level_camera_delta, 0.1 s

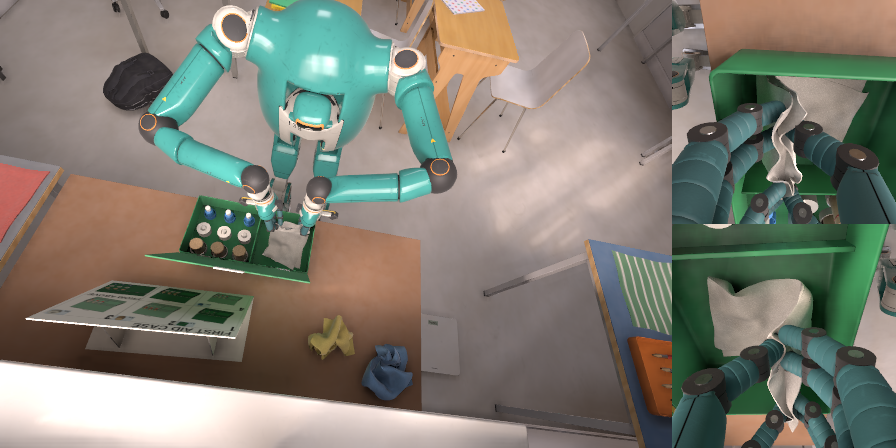R -24 921 435, 24 97 -5, 11 2 99, 0, tips 0 -9 146, 12 4 148, -12 4 147. L 65 921 427, -9 100 -2, -11 -3 -99, 0, tips 0 6 147, 12 -7 148, -12 -6 148. Base. Camera 1028, 17 89 43, 98 -18 0

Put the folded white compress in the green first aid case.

R498509484507501499501t500510495i500492496m500491497 L499509483506500499500t500487494i500509496m500510496 B500500500
